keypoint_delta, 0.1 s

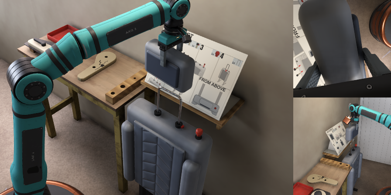R 105 734 1097, 0 100 0, -72 0 -70, 79. Camera 1864, 1 65 76, 100 -1 0

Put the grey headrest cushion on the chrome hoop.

R513520484489500497515500500
